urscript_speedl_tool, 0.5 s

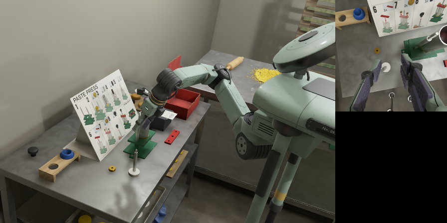R -23 652 1099, -35 91 21, 54 2 84, 40. Base. Camera 1654, 6 46 88, 99 -13 0

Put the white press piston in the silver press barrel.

speedl(in_tool([-0.060, -0.052, 0.068, 0.13, 0.03, -0.33]), a=5)
rq_move(170)
set_base([0.000, 0.000, 0.000])
